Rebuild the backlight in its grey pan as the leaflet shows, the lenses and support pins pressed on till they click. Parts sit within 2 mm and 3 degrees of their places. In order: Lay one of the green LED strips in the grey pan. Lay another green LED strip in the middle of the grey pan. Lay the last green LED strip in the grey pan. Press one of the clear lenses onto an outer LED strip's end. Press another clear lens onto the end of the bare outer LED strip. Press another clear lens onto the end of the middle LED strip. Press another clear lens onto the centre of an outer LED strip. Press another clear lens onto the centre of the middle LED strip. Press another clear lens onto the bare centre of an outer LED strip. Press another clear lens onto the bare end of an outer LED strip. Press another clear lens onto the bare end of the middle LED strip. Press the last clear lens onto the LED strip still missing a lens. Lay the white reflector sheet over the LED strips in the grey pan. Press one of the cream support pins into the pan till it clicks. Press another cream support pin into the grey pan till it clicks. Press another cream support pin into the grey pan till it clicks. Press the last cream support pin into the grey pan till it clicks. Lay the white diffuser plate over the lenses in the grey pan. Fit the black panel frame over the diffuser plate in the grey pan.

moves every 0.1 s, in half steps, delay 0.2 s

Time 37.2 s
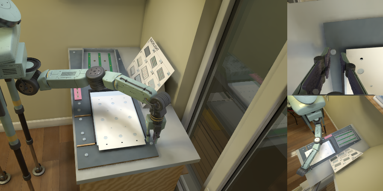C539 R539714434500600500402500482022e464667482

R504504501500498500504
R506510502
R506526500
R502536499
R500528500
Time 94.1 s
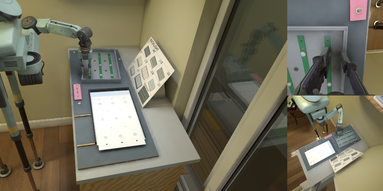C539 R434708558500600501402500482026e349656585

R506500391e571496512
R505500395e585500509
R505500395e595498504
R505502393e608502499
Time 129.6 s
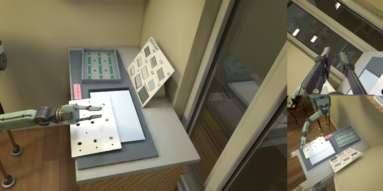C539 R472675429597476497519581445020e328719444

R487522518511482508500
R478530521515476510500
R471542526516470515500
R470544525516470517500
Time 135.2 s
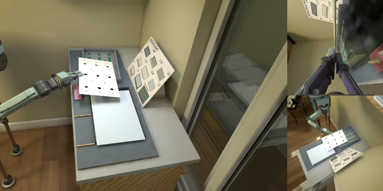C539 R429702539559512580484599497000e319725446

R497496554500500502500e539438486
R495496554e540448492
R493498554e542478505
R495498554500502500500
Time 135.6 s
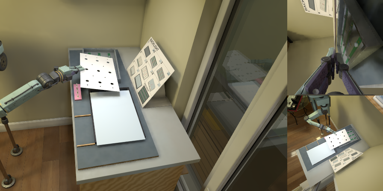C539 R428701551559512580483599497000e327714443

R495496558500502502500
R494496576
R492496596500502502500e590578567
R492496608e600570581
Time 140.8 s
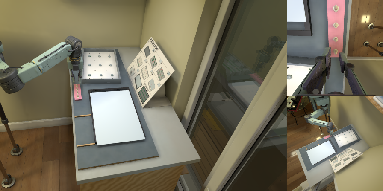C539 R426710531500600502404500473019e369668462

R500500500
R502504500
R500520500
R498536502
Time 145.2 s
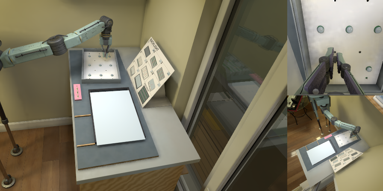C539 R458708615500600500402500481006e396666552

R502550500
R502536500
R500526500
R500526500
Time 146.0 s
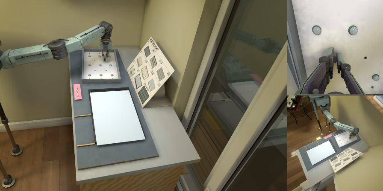C539 R458717615500600501402500481006e398670549

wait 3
R500496500
hold
hold
R500496500500500500511
hold
hold
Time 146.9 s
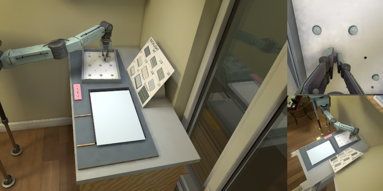C539 R458717615500600500402500481006e398670549

hold
hold
hold
R498486498
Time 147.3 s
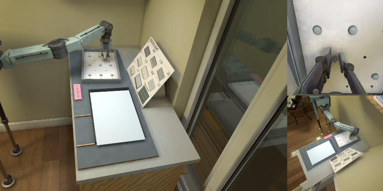C539 R458717615500600500402500481018e398670550

R497462491
R491450468500500500503e498468461
R478462434
R472478408500498500500
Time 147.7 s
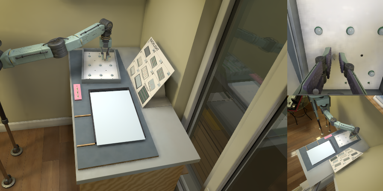C539 R458711614500600500402500481018e397668549

R469492402
R468498398500498502500e493488379
R466500395500498502500
R466500397500498502500
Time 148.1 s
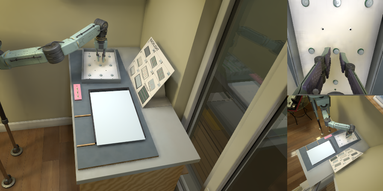C539 R452707595501600500402501480021e399664527

R466502397500496502500
R466502397e467498401
R468502399499498504500e462496409
R466500397499498504500
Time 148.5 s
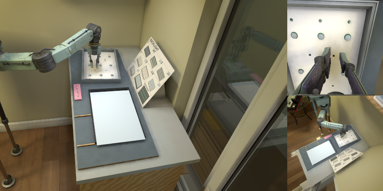C539 R445707573501600500402501478021e394663502

R468500399500496502500
R468502398
R466502395500498502500e444504420
R466502397500498502500e439502425
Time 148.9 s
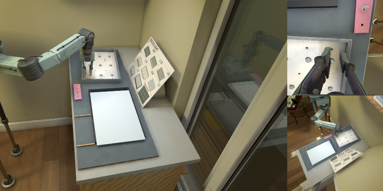C539 R438707552501600500403501476021e385663483

R467502401500498502500
R472510412500496502500
R478522434
R486524459
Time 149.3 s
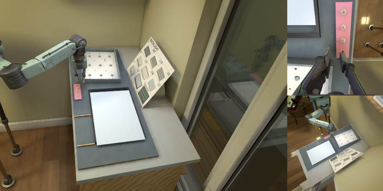C539 R431708530501600501403501474021e372665466

R495514483
hold
hold
hold
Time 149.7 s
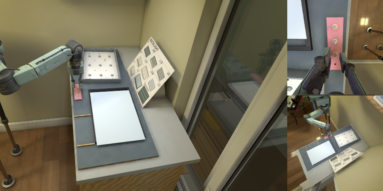C539 R428711523500600501404500473021e366668459

hold
hold
R500502500
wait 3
R500516500
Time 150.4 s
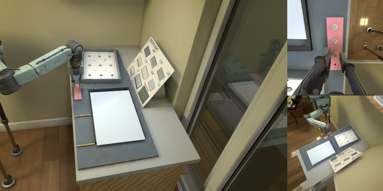C539 R428711523500600500404500473021e366668459

R500530500
R500530500
R500520502500498500500e500500500
R500512500e500498500
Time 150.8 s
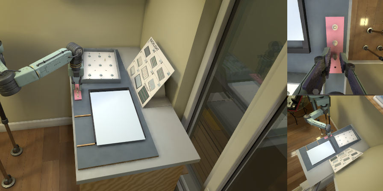C539 R428716523500600500404500473021e366670459

hold
hold
R500500500500500500479
hold
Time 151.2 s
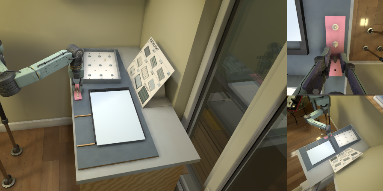C539 R428718523500600500404500473021e366671458

hold
hold
hold
hold
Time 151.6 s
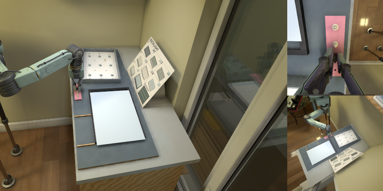C539 R428718523500600500404500473007e366671458

hold
hold
R500496500
R502480502500502500500
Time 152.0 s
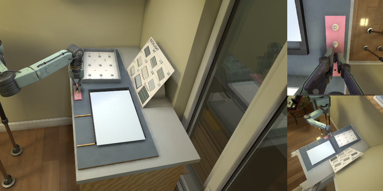C539 R428718523500600500404500473007e366671458

R505464507
R516452529500504500500
R532448554
R543462572498502500500
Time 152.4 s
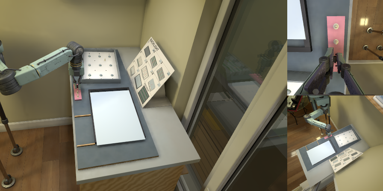C539 R429712524500600500403500474006e367669459

R548484581498502500500e557480570
R551498587500504498500e557486574
R551502587e555494576
R551506585500502498500e552500579
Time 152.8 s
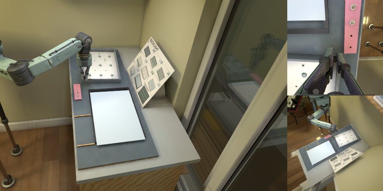C539 R438706539499600499403499476006e378664472

R551508585500504498500e547502583
R551508585e543502586
R551506585500502498500
R551506585500504498500
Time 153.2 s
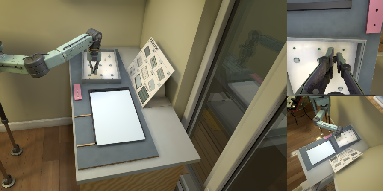C539 R449707558499600500402499479006e390663490

R551508585
R548506577501502496500
R540506565501502496500
R524504536
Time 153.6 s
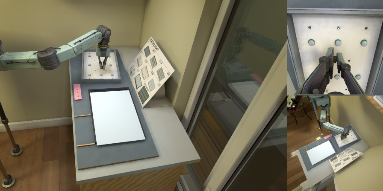C539 R460708576499600500402499481006e397665511

R508502513
hold
R500502498
hold
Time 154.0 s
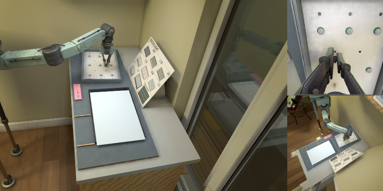C539 R464708583500600500402500481006e399666524

hold
R502524500e501506496
R502546500e503516492
R500548498
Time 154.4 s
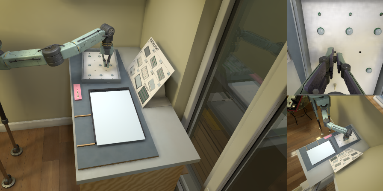C539 R464709583500600500402500481006e399666523

R500534498
R500526500
R502526500
R502514500
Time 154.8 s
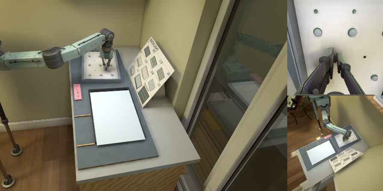C539 R464716583501600500402501481006e400669521

R502500500
R500498500
hold
hold
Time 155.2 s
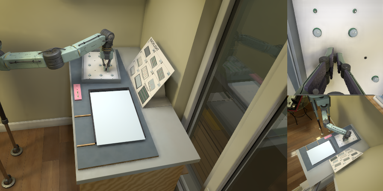C539 R464717583500600500402500481006e400670521

hold
R500498500500500502511
hold
hold
hold
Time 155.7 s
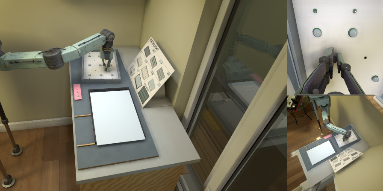C539 R464717583499600500402499481009e400670521

R500496498
R497474493
R493452483
R477452452e486468447
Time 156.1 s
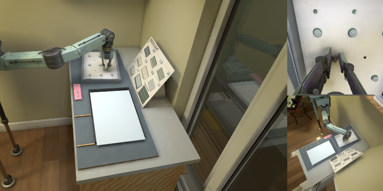C539 R464716583499600500402499481018e400670522

R462470421500498500503
R455486403500496500500
R453496401
R451500401500496502500e460496396
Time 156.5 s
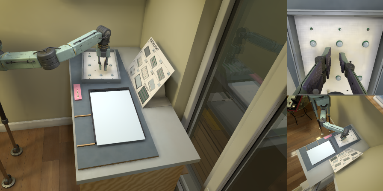C539 R458708571500600500402500480021e397664511

R451500401e453496401
R452500399500496502500e449500404
R452502399e446504410
R453502403500498502500e441504417
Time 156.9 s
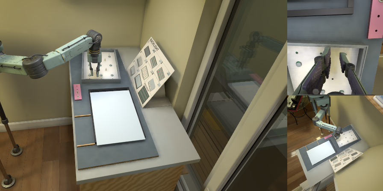C539 R448707550501600500402501478021e389663488

R453500403500496502500e438506423
R451502401e433508426
R453506401500496502500e434512432
R462518423e446514449
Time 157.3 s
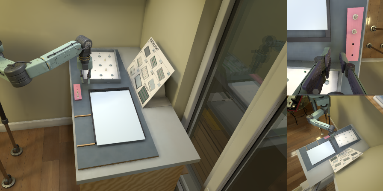C539 R438707529501600500403501475021e376664469

R476526451500496502500
R488520474
R497508491500500502500
hold
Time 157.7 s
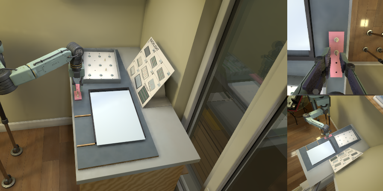C539 R431711514500600500404500473021e364667457

R500500500
R500502500
R500514500
R500528500
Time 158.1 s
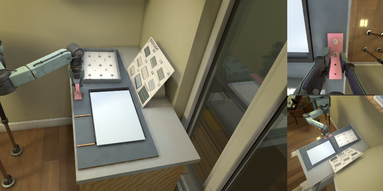C539 R431712514500600500404500473021e363668457

R500530500
R500522500
R500512500
R500504500
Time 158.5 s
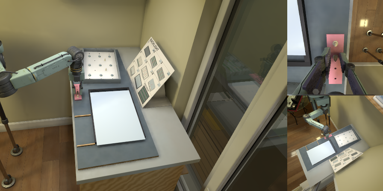C539 R431717514500600500404500473021e363671456

hold
R500500500500500500479
hold
hold
hold
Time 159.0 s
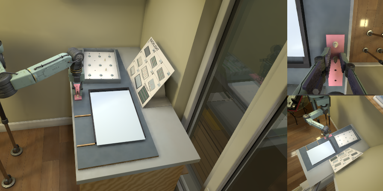C539 R431718514500600500404500473021e363671456

hold
hold
hold
hold
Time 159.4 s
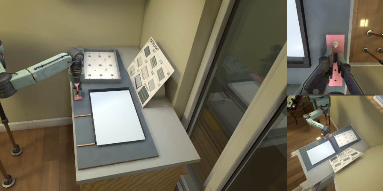C539 R431718514500600500404500473007e363671456

R500496500
R500480502
R501462508500502500500
R502450537
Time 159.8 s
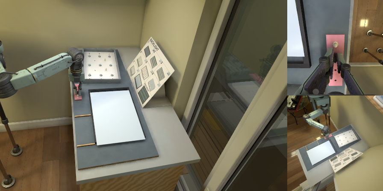C539 R431717514500600500404500473007e363671456

R505448568500502500500e536462540
R510462591500502500500e548464552
R510482601500502500500e552480555
R510498603500502500500e553488559
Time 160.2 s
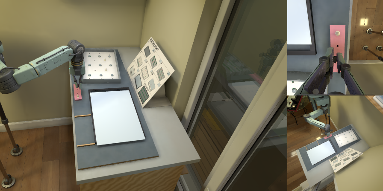C539 R431708522500600500403500474006e367666461

R510502603e551490563
R509504607502504500500e550492567
R509504605e547494571
R509504605500502498500e545496574
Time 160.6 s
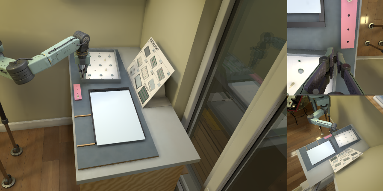C539 R434706544499600499403499476006e379662474

R511504607500502498500e542496580
R510506603e537498581
R509504605502502498500e535500585
R510504603e530500588
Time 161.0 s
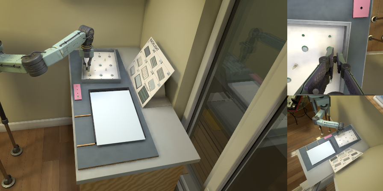C539 R436707566499600499402499478006e389661491

R509504605500502498500e525502593
R509506605500504498500e521504597
R510506603e515504596
R509504593e510506591
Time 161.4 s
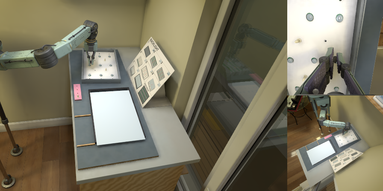C539 R438708589499600499402499479006e396661511

R507502580502502500500e505506582
R504502547
hold
R502500498500500498500
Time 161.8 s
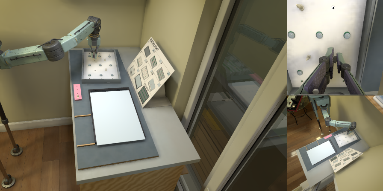C539 R439708609499600499402499481006e398662531

R500500498
R500504500
R500524498
R501544496
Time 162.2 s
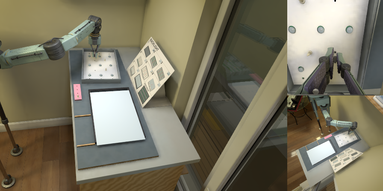C539 R440708612500600500402500482006e398662533

R502546498
R500536498
R500526498
R502526498
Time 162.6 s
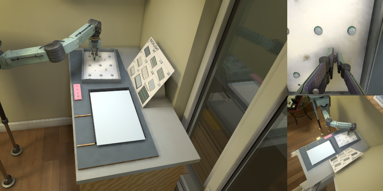C539 R440715611499600500402499482007e399666532

R502514498
R502500498
R502498498
hold
